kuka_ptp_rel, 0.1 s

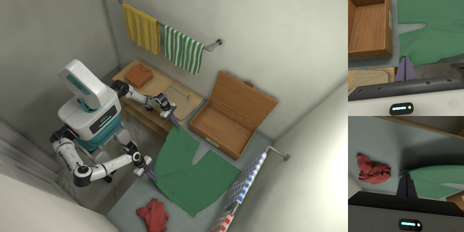R joints 107 15 -121 100 -115 58 -86, 562 -42 905, 54 3 -84, -6 100 0, 2. L joints 14 28 13 132 31 -115 12, 450 358 945, 54 3 -84, 6 -100 0, 2. Torso joints 356. Base. Camera 823 -282 2303, -27 43 -86, 80 60 5

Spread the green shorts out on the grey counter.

R: PTP_REL {A1 0.15, A2 0.04, A3 0.06, A4 0.46, A5 -0.06, A6 0.22, A7 0.34}
R: GRIP(0.6)
L: PTP_REL {A1 0.07, A2 1.38, A3 -0.48, A4 0.01, A5 1.34, A6 0.01, A7 1.39}
L: GRIP(0.2)
